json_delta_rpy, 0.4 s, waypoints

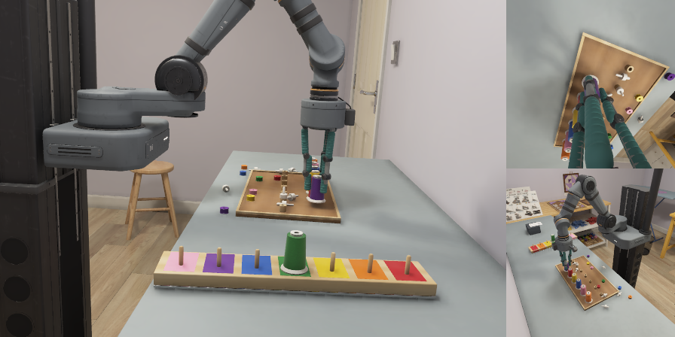R 532 65 60, 1 0 -100, -50 -87 0, 31. Base. Camera 430 -1025 335, -5 97 -22, 100 6 5

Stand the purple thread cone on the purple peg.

{"arm": {"position": {"x": -26.1, "y": -59.3, "z": 51.7}, "rotation": {"roll": 0.1, "pitch": 0.1, "yaw": -6.8}, "grip": 0.20}}
